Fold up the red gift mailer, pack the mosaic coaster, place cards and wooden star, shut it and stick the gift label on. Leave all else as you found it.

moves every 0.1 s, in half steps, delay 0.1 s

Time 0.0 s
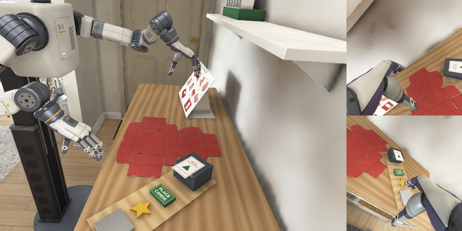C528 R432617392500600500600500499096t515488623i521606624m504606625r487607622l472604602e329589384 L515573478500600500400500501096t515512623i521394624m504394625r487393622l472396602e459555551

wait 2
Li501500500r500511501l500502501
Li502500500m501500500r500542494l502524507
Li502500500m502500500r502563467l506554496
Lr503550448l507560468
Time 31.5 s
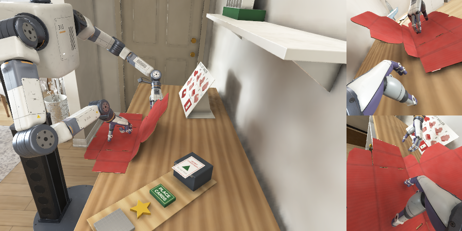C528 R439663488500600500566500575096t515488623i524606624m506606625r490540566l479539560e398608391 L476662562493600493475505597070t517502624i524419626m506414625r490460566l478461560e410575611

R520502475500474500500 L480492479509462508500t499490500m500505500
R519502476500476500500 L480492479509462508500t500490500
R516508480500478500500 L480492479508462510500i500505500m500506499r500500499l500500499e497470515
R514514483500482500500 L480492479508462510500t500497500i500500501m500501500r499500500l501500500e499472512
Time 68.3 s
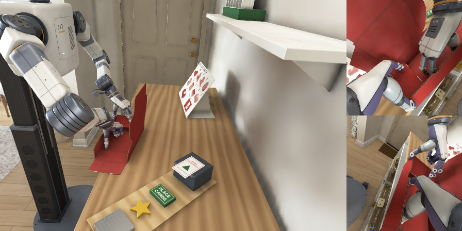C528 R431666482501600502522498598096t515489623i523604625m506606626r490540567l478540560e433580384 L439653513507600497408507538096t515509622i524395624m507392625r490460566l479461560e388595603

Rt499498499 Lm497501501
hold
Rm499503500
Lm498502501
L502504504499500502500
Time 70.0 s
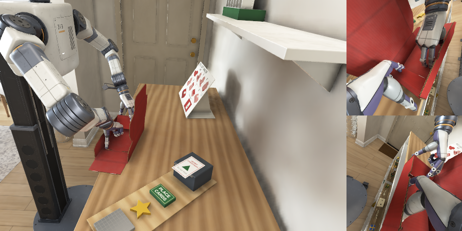C528 R431666482501600502522498598096t515488622i523604625m506608625r490540567l478540560e433579385 L443655519492599491424500565096t515512623i524395624m507398626r490460566l479461560e399579612

R501512498 L527506492492476512500m498499500
Rt500500501 L520506492492472512500m497498500
Rt500503502m500499501 L513506495494480508500
Rm500499502 L507504500499490504500m497498500
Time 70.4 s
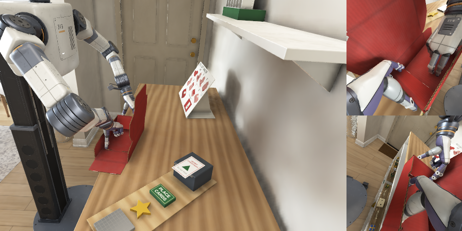C528 R431666482501600502522498598096t515485622i523604625m506608625r490540567l478540560e433580385 L448655517487598484415498553096t515512623i524395624m507397626r490460566l479461560e400582610

Rm500498502 Lm497498499
Rt500502501 Lm497497499
Rt500502501 Lt501499500
R499500504t500502501
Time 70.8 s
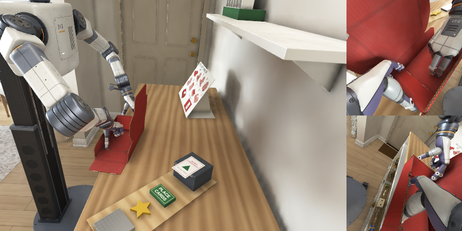C528 R431666482501600502522497598096t515487623i523604625m506607625r490540567l478540560e433580385 L448655517487598484414497552096t514513623i524395624m506394625r490460566l479461560e400583610

R499482516 Lt502499500
R499472540 Lm498499500
R498472567t500499500m500500499
R498490574 L502502501
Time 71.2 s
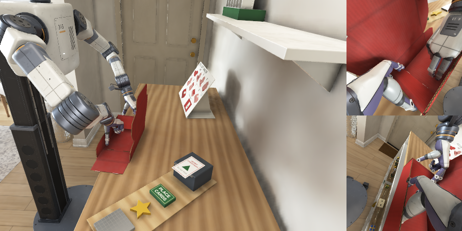C528 R431663486500600500522500598096t515489623i523604625m506606627r490540567l478540560e435579387 L449656517487598484414497551096t515512622i524395624m505393625r490460566l479461560e400583610

R501510566
R502518543 L501496503495500494500
R501512523e506510523 L498490503488498482500m499501501
R502508508e503504509 L492484504483498471500
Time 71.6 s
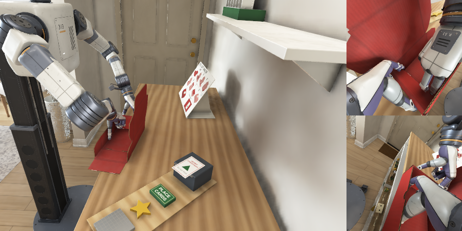C528 R431664498499600500522501598096t515487623i523604625m506606625r490540567l478540560e439583398 L449655518489598482414500552096t515513622i524395624m504393625r490460566l479461560e400583610

R499506504i500503499e501504506 L491482503481498468500t502498500m502501500
Rt501500500i500504499m500501500e498504503 L491484506480496469500t503498500
R501504503 L494486505482492470500t503497501
R501506503i501504499 L494486508485484473500t505496501
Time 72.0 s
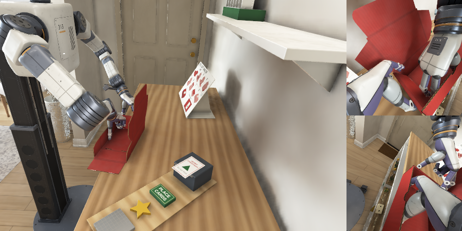C528 R431665498500600500522500598096t515487623i523604625m506606625r490540567l478540560e439584399 L448652519510595470416524549096t514512622i524395624m506394625r490460566l479461560e387583613

R499506504 L494488508487478477500t504496502
R500504507 L494492508489478480500t504496501
R503502514i501503499 L497500505493486485500
R504500519 L497506501495492489500t503498500
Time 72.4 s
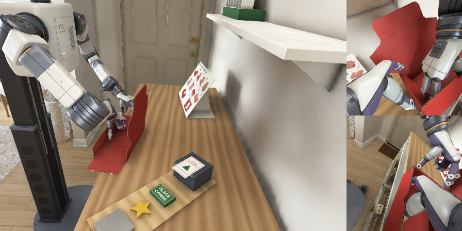C528 R431666499500600500522500597096t516487623i524606624m506606626r490540567l478540560e439585400 L448649520528590465416540536096t515510623i524395624m506394625r490460566l479461560e369589609

R504498522 L498508496495494489500
R503498524t499500500m501503499 L496508495495494489500
R503498524i501506498 L496508495494494491500t508499501
R502496526i501508497m501507498 L497508493495494494500t510499501e457524463
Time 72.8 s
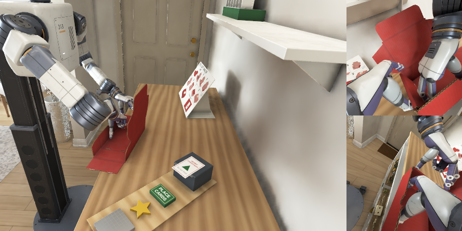C528 R431665502500600500523500597096t515488623i524602626m506600626r490540567l478540560e439585403 L447650521535587465418547533096t509509622i524395624m506394625r490460566l479461560e358593604

R503494524m501510498 L497510491495494494500t513498501e459524460
R504490522i500510496m501512498 L498508489495494494500t516498502
R502488521i500511496m501514497 L498508489493492495500t519498502
R502488518i500511496m501515497 Lt520499502
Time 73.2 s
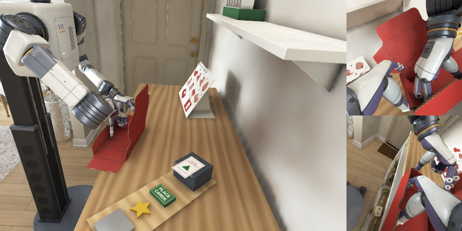C528 R432665505500600499523501597096t515488623i524603625m506599627r490540567l478540560e440586405 L447651521539585465419550531096t506511622i524395624m506394625r490460566l479461560e353595599

Rm502516496 Lt520498501
R502492508m501515496 L499504487
Ri500502499
Rm501513495 Lt515497501
